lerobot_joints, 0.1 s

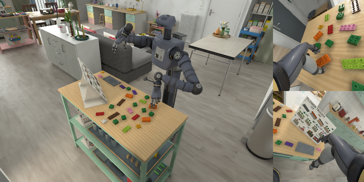R joints 93 44 -54 122 75 -111 68, 460 -167 311, 0 0 -100, 100 0 0, 96, tips 15 -12 123, 21 106 124, 4 106 125, -13 107 122, -28 104 102. L joints 24 61 -30 129 29 -104 86, 448 359 43, 0 0 -100, -69 -73 0, 63, tips 15 -7 124, 24 -84 126, 6 -87 125, -10 -40 66, -22 -39 60. Torso joints 679. Base. Camera 1145 1155 893, -46 -68 -57, -84 54 3
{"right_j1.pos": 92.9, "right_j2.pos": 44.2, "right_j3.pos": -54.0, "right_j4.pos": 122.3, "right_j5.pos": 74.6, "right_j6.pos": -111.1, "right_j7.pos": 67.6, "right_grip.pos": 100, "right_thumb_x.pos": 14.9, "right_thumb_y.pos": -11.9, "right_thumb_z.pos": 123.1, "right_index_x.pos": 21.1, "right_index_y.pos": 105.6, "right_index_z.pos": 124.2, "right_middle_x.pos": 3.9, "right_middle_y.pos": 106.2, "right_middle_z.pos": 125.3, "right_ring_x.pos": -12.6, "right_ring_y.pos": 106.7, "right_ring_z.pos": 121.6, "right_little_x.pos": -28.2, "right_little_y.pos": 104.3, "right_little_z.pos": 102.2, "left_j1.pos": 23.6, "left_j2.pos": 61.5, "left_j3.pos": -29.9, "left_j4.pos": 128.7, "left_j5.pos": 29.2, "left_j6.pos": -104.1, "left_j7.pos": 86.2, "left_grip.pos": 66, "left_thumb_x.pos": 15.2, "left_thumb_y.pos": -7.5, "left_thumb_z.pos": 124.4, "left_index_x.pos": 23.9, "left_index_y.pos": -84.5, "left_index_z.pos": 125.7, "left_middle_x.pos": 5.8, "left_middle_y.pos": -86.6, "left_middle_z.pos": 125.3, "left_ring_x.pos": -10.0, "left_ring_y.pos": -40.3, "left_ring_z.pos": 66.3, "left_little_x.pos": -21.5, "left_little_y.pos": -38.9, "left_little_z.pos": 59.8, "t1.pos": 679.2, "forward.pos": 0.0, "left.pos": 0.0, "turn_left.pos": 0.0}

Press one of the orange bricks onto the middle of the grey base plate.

{"right_j1.pos": 92.9, "right_j2.pos": 44.2, "right_j3.pos": -53.9, "right_j4.pos": 122.3, "right_j5.pos": 74.6, "right_j6.pos": -111.1, "right_j7.pos": 67.6, "right_grip.pos": 100, "right_thumb_x.pos": 14.9, "right_thumb_y.pos": -11.9, "right_thumb_z.pos": 123.1, "right_index_x.pos": 21.1, "right_index_y.pos": 105.6, "right_index_z.pos": 124.3, "right_middle_x.pos": 3.9, "right_middle_y.pos": 106.2, "right_middle_z.pos": 125.3, "right_ring_x.pos": -12.6, "right_ring_y.pos": 106.7, "right_ring_z.pos": 121.6, "right_little_x.pos": -28.2, "right_little_y.pos": 104.3, "right_little_z.pos": 102.2, "left_j1.pos": 22.0, "left_j2.pos": 61.2, "left_j3.pos": -30.6, "left_j4.pos": 128.1, "left_j5.pos": 27.5, "left_j6.pos": -102.5, "left_j7.pos": 86.9, "left_grip.pos": 54, "left_thumb_x.pos": 15.2, "left_thumb_y.pos": -12.5, "left_thumb_z.pos": 124.4, "left_index_x.pos": 23.9, "left_index_y.pos": -80.5, "left_index_z.pos": 125.7, "left_middle_x.pos": 5.8, "left_middle_y.pos": -81.6, "left_middle_z.pos": 125.3, "left_ring_x.pos": -10.0, "left_ring_y.pos": -40.4, "left_ring_z.pos": 66.1, "left_little_x.pos": -21.3, "left_little_y.pos": -38.9, "left_little_z.pos": 59.8, "t1.pos": 679.2, "forward.pos": 0.0, "left.pos": 0.0, "turn_left.pos": 0.0}
